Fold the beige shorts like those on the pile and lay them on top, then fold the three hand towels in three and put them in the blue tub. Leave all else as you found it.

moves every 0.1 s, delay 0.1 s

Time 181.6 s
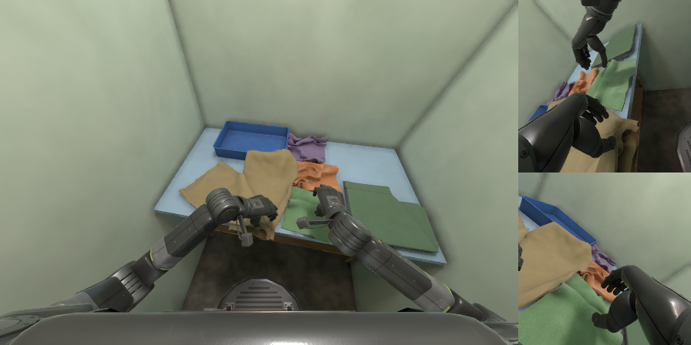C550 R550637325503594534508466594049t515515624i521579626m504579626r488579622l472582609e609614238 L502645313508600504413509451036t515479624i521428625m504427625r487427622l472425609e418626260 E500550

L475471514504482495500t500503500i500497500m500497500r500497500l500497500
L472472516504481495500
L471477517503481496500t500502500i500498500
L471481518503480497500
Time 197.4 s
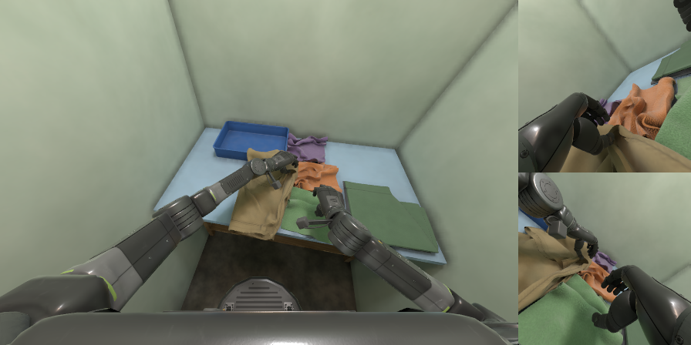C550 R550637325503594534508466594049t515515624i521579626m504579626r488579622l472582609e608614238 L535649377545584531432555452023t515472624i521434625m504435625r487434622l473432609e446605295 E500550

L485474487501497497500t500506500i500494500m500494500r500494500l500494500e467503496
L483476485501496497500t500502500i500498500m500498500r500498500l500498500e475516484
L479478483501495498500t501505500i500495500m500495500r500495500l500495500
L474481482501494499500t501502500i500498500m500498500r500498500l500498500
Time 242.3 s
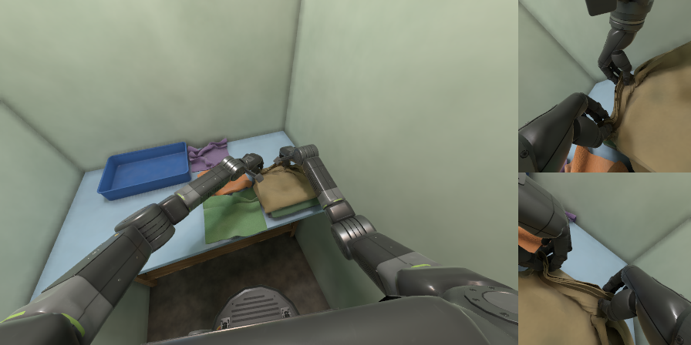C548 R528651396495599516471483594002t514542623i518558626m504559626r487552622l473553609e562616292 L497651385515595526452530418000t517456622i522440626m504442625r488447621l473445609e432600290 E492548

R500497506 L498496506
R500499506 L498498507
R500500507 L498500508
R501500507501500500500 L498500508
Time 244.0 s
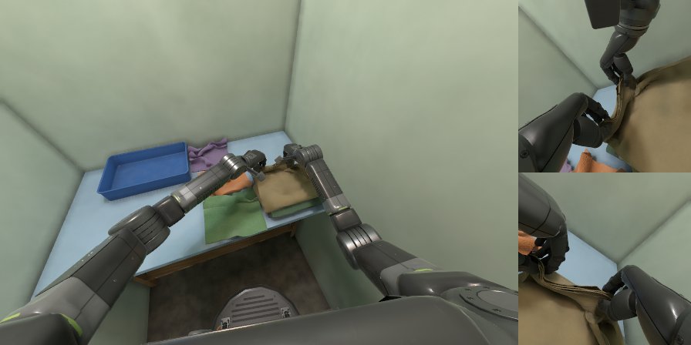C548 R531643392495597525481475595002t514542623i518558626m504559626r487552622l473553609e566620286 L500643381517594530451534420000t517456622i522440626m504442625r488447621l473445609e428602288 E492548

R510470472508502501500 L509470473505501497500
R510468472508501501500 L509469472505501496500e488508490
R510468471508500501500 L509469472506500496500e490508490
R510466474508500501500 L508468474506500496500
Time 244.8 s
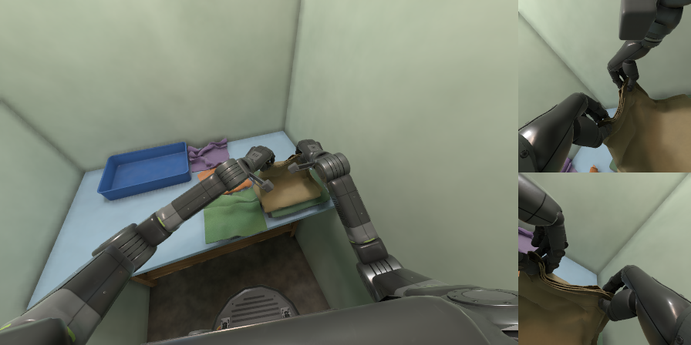C548 R538618373492588546485453587002t514542623i518558626m504559626r487552622l473553609e577626270 L507618362527586544455551427000t517456622i522440626m504442625r488447621l473445609e420608280 E492548

R501460495509500501500 L501462495507501496500
R501459496509500501500 L500460497507500496500
R501459496509500502500 L500459497507500495500
R501459496509500501500 L500459497507500495500
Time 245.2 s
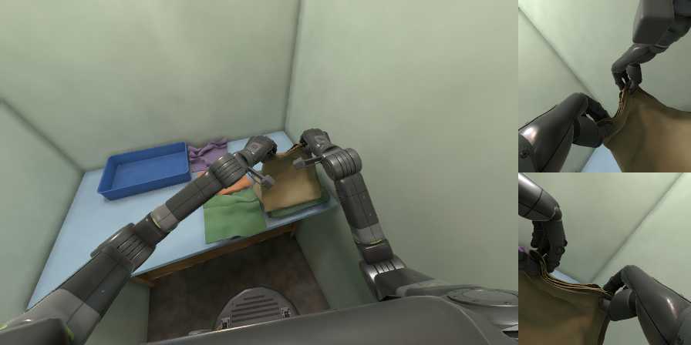C548 R539603372491582556486443581002t514542623i518558626m504559627r487552622l473553609e578625271 L508603361532580551458560432000t517456622i522439626m504442625r488447621l473445609e420608281 E492548

R501459497509500501500 L500459497507501496500e499490508
R500459498508500501500 L500459498506500496500e499488510
R499460499508500502500 L499460498506500496500
R499461500508500501500 L498461500506500496500
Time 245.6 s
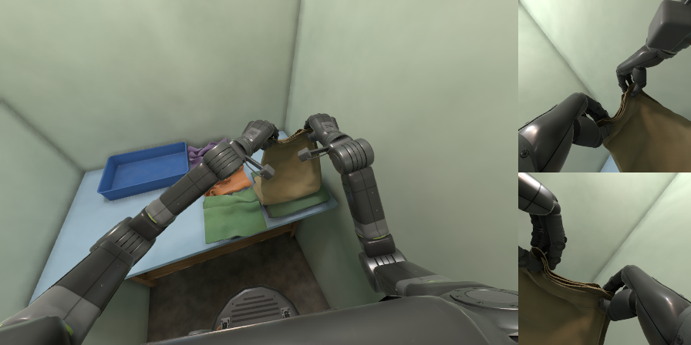C548 R540588372489575565487434574002t514542623i518558626m504559627r487552622l473553609e578623276 L509587361536573558461568438000t517456622i522439626m504442625r488447621l473445609e420604284 E492548

R498461502507500501500 L498461502506500497500
R497461505507500501500 L497460505505500497500
R496461507507500501500 L496462507505500497500
R496462509507500501500 L495462509505500496500
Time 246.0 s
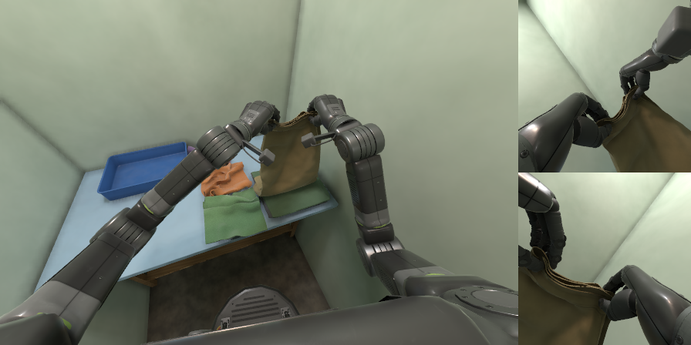C548 R539572373488568572489427567002t514542623i518558626m504559627r487552622l473553609e577619283 L509572362539567563464574443000t517455622i522439626m504442625r488447621l473445609e420600288 E492548

R495462510506500501500 L495463511505500496500
R494462512506500501500 L494462513505500497500
R494462514506500501500 L493462514505500497500
R493462516506500501500 L492462515505500497500t502475487
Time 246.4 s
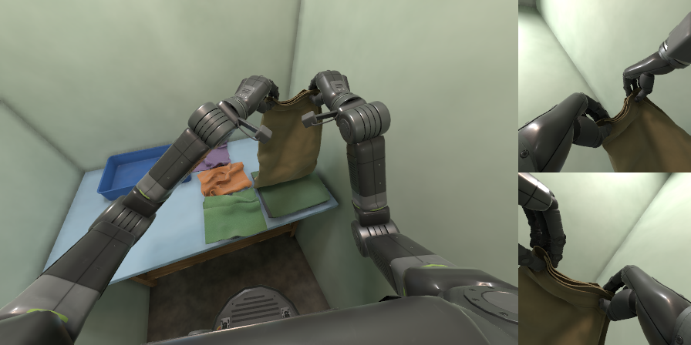C548 R538558378487562577490421561002t514542623i518558626m504559627r487552622l473553609e574612293 L507558367542561567468579448000t517455622i522439626m504442625r488447621l473445609e421593292 E492548

R493463517506500501500 L492463516505500497500
R493466516506500500500 L493467516504500498500e498475511
R494470514505500500500 L493470515503500498500e498477509
R495477510 L494477511l499501500
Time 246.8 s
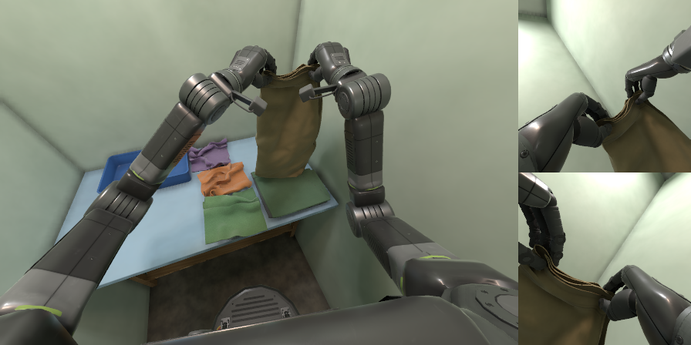C548 R535544385486556582491417555002t514542622i518558626m504560627r487552622l473553609e570604302 L505544374544555571471583453000t517455622i522439626m504442625r488447621l473445609e421584297 E492548

R496483507502500501500 L495483507502500499500
R498491503 L497490503
R499495500
R499498498501500500500
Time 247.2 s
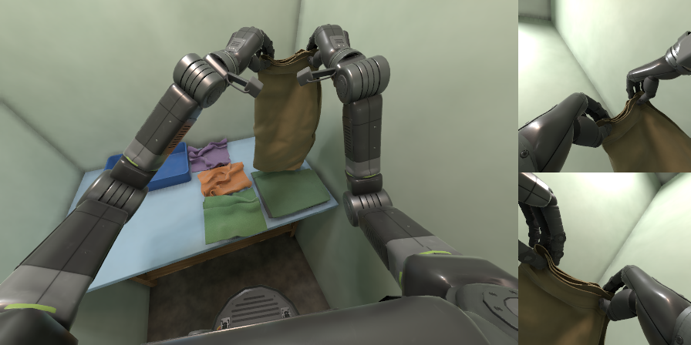C548 R534537389486554583491416553002t514543622i518558626m504560627r487552622l473553609e568599306 L503537378545553572471585455000t517455622i522439626m504442625r488447621l472446609e421579298 E492548

hold
hold
hold
hold
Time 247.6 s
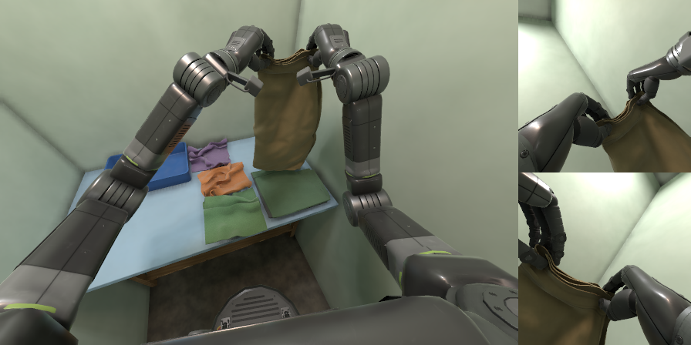C548 R534537389486553584491415552002t514543622i518558626m504560627r487552622l473553609e568600306 L503537378545553572472585455000t517455622i522439626m504442625r488447621l472446609e421579299 E492548

R499498499 L498499498
hold
hold
R499498498
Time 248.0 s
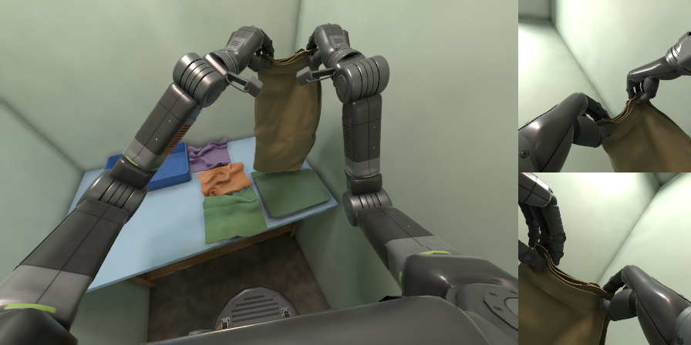C548 R534537389486553584491415552002t514543622i518558626m504560627r487552622l473553609e568600306 L503537378545553572472585455000t517455622i522439626m504442625r488447621l472446609e421579298 E492548

hold
hold
hold
hold
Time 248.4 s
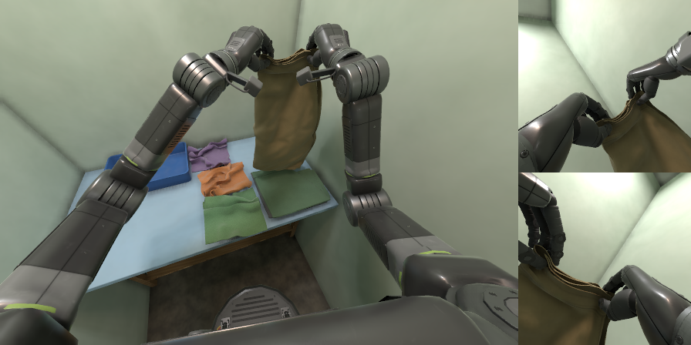C548 R534537389486553584491415552002t514543622i518558626m504560627r487552622l473553609e568600306 L503537378545553572472585455000t517455622i522439626m504442625r488447621l472446609e421579298 E492548

hold
hold
hold
hold
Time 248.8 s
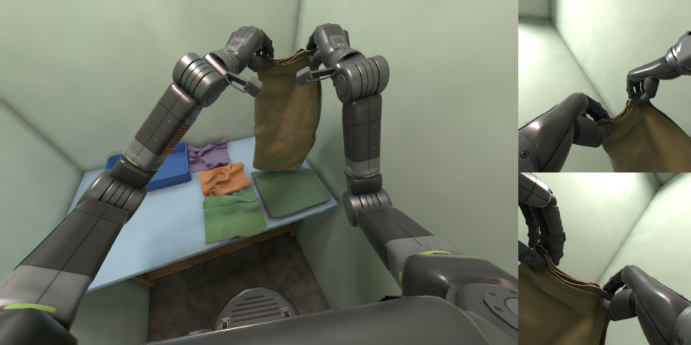C548 R534537389486553584491415552002t514543622i518558626m504560627r487552622l473553609e568600306 L503537378545553572472585455000t517455622i522439626m504442625r488447621l472446609e421579298 E492548

hold
hold
hold
hold
hold
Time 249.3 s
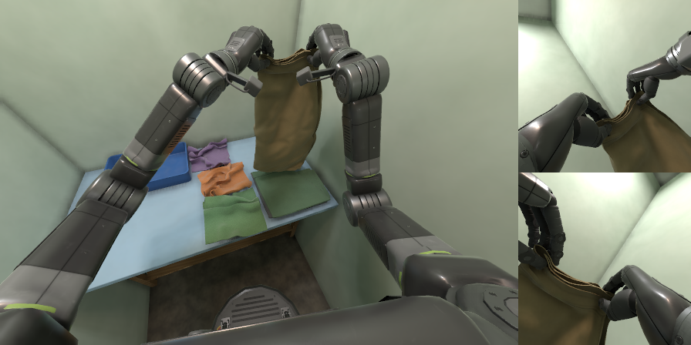C548 R534537389486553584491415552002t514543622i518558626m504560627r487552622l473553609e568600306 L503537378545553572472585455000t517455622i522439626m504442625r488447621l472446609e421579298 E492548

hold
hold
hold
hold
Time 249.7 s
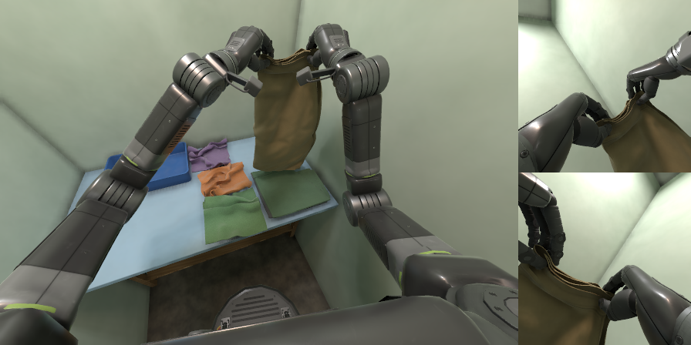C548 R534537389486553584491415552002t514543622i518558626m504560627r487552622l473553609e568600306 L503537378545553572472585455000t517455622i522439626m504442625r488447621l472446609e421579298 E492548

hold
hold
Re492502501
Re481505501
Re471507500
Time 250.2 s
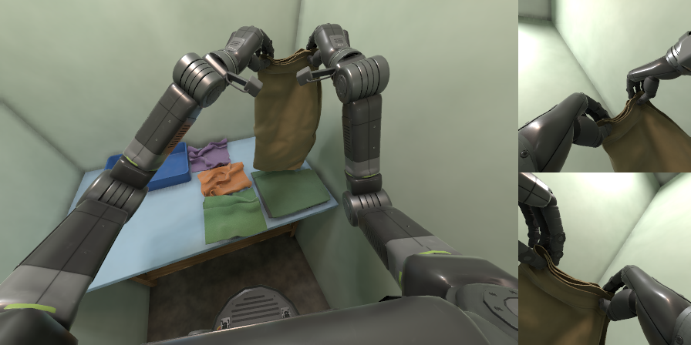C548 R534537389486553584491415552002t514543622i518558626m504560627r487552622l473553609e567600306 L503537378545553572472585455000t517455622i522439626m504442625r488447621l472446609e421579298 E492548

Re469506499 L498498498
hold
hold
hold
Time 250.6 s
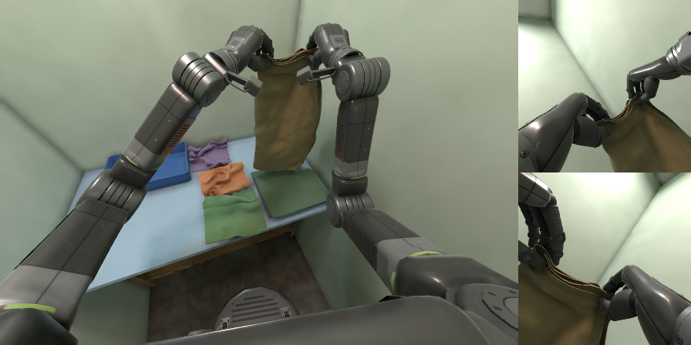C548 R534537389486553584491415552002t514543622i518558626m504560627r487552622l473553609e557602305 L503537378545553572472585455000t517455622i522439626m504442625r488447621l472446609e421579298 E492548

hold
hold
hold
hold
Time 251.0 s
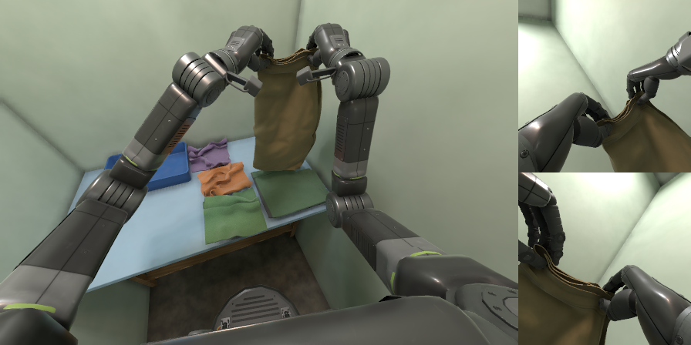C548 R534537389486553584491415552002t514543622i518558626m504560627r487552622l473553609e557602305 L503537378545553572472585455000t517455622i522439626m504442625r488447621l472446609e421579298 E492548

R500502496 L500503495
R503507492e510506495 L502507492
R505513488499500500500e519510490 L504513487499500500500
R507516485e520513487 L506516484
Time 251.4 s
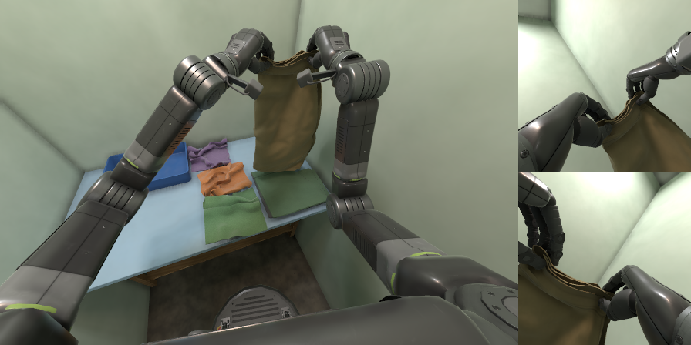C548 R534538388486553584491415552002t514543622i518558626m504560627r487552622l473553609e559603304 L503538377545553572472585455000t517455622i522439626m504442625r488447621l472446609e421581298 E492548

R507519484499500499500e514515484 L507519483499500500500
R506520483499500499500e509517483 L506520483499500501500
R505519483498500499500e507516483 L505519483498500501500
R505519483498500500500 L504520482498500501500
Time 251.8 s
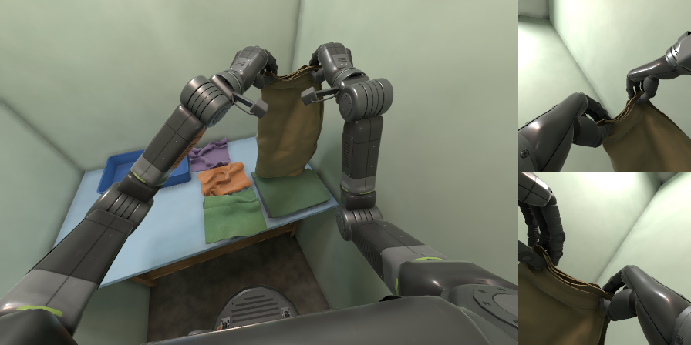C548 R537546382486554583490416554002t514543622i518558626m504560627r487552622l473553609e565609299 L506546371545555571471584454000t517455622i522439626m504442625r488447621l472446609e422587295 E492548

R505519483497500500500 L505519482498500501500
R505519483 L505519482498500502500
R505519483497500499500 L505519483498501502500
R505519483497500499500 L505519483498501502500
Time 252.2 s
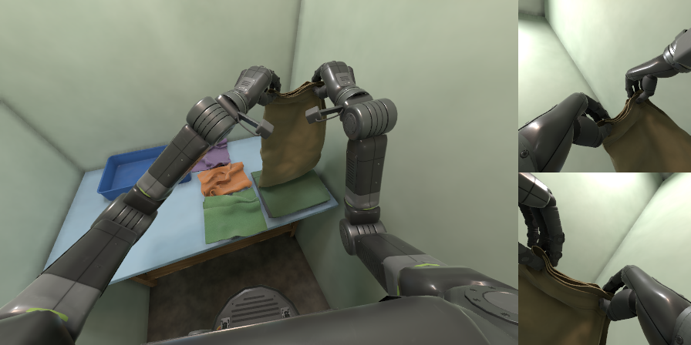C548 R539554376486557581490418556002t514542622i518558626m504560627r487552622l473553609e567615292 L508554365543557569470582451000t517455622i522439626m504442625r488447621l472446609e423594292 E492548

R505519483497500499500 L505519483497500502500
R505519483497500499500 L505519482
R505519483497500499500 L505519482497500501500
R506519482497500500500 L505519481498500501500
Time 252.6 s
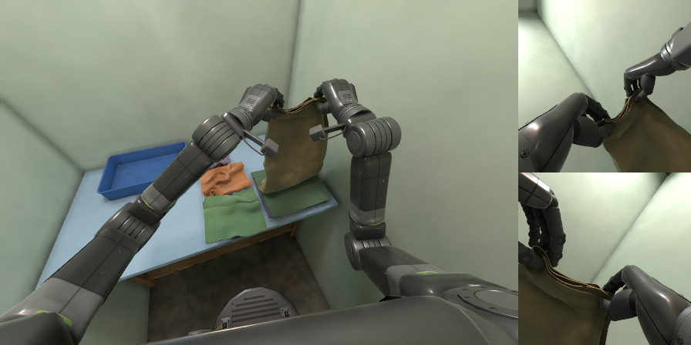C548 R541563370487560579490420560002t514542622i518558626m504560627r487552622l473553609e570620284 L510563359542561567468579448000t517455622i522439626m504442625r488447621l472446609e423599289 E492548

R506519480497500500500 L506519480497500502500
R506519479497500499500 L506519479498500502500
R506519480497500499500 L506518479498500502500
R506519480497500499500 L506520479497500501500e501511490
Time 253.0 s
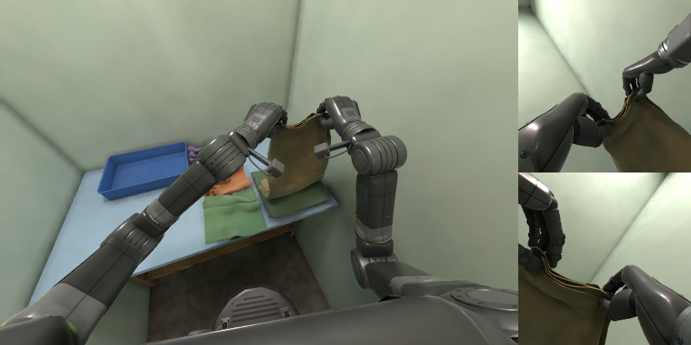C548 R544571363487564576489423563002t514542623i518558626m504560627r487552622l473553609e573625275 L513571352541564565466577446000t517455622i522439626m504442625r488447621l472446609e424605285 E492548

R506519482497500499500 L505519482497500502500e501510491
R504520485497500499500 L504519485497500502500e501510491
R503521490496500499500 L503521489497501502500e500510491
R501521494496500499500 L501522493497500502500e499508492
